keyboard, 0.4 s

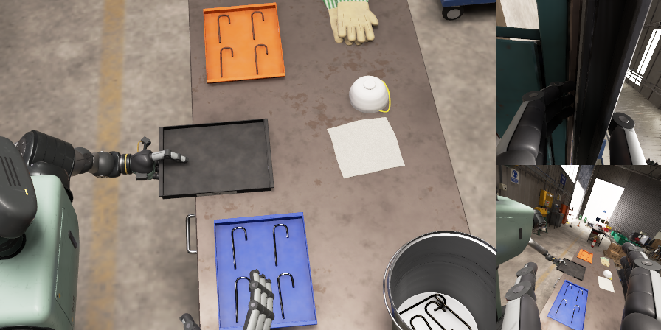R -100 1162 508, -27 7 96, 87 -41 27, 126, tips 0 -75 145, 23 74 147, 0 74 147, -23 74 147. L -274 1734 1189, 100 -1 -1, -1 -100 0, 9, tips 0 14 144, 23 -13 146, 0 -13 146, -23 -13 146. Camera 1738, -4 83 56, 100 5 0

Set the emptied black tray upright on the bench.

L> z31 thumb 0 11 0 index 0 -10 0 middle 0 -9 0 ring 0 -9 0
